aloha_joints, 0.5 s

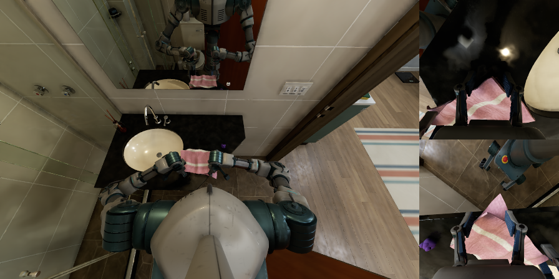R joints 39 23 -74 119 44 -104 40, 291 -33 899, 0 -1 -100, -69 73 -1, 64. L joints 18 43 -51 129 41 -102 17, 288 180 890, 0 0 -100, 71 70 0, 56. Torso joints 487. Base. Head 0 62. Camera 49 1 1772, 47 0 -88, 0 -100 0
[0.319, 0.750, -0.883, 2.253, 0.722, -1.774, 0.296, 0.59, 0.677, 0.400, -1.300, 2.075, 0.773, -1.824, 0.698, 0.67, 0.487, 0.000, 0.000, 0.000, 0.000, 1.080]

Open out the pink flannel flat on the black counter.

[0.327, 0.747, -0.878, 2.266, 0.735, -1.796, 0.304, 0.58, 0.677, 0.401, -1.297, 2.076, 0.775, -1.824, 0.697, 0.67, 0.487, 0.000, 0.000, 0.000, 0.001, 1.080]
